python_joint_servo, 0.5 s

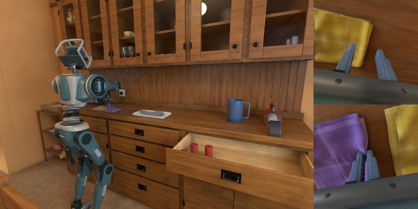R joints 86 -16 -102 50 -86 79 -111, 480 138 203, 0 1 -100, 4 100 1, 6. L joints 81 63 -81 101 86 -91 38, 458 328 269, 0 0 -100, 0 100 0, 40. Torso joints 442. Base. Camera -829 -1259 599, 84 50 -20, 51 -86 -3
right.servo_j([1.498, -0.280, -1.783, 0.874, -1.500, 1.373, -1.944])
right.gripper.move(0.006)
left.servo_j([1.418, 1.097, -1.421, 1.760, 1.506, -1.594, 0.655])
left.gripper.move(0.040)
torso.move(0.442)
base.move(0.000, 0.000, 0.000)

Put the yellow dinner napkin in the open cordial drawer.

right.servo_j([1.501, -0.264, -1.783, 0.898, -1.501, 1.371, -1.936])
right.gripper.move(0.001)
